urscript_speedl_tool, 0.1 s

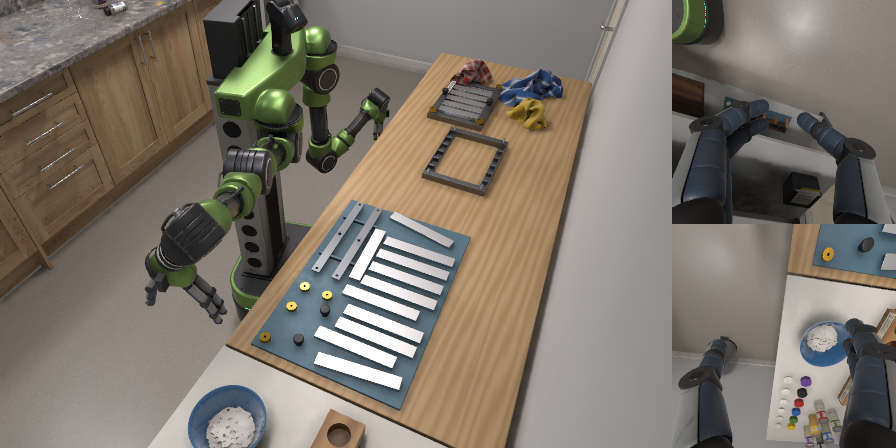R -301 807 606, 0 100 0, 97 0 -22, 126, tips 0 -75 146, 12 74 147, -12 74 147. L 195 1304 1946, 2 100 0, 19 0 98, 31, tips 0 23 144, 12 -25 145, -12 -25 145. Base. Camera 1904, 0 69 72, 100 0 0

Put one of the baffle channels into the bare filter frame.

speedl(in_tool([0.000, 0.000, 0.000, 0.00, 0.00, 0.00]), a=5) # right
rq_move(0) # right
set_thumb([0.000, 0.000, 0.000]) # right
set_index([0.000, 0.000, 0.000]) # right
set_middle([0.000, 0.000, 0.000]) # right
speedl(in_tool([0.000, 0.000, 0.000, 0.00, 0.00, 0.00]), a=5) # left
rq_move(171) # left
set_thumb([0.000, 0.000, 0.000]) # left
set_index([0.000, 0.000, 0.000]) # left
set_middle([0.000, 0.000, 0.000]) # left
set_base([0.000, 0.000, 0.00])
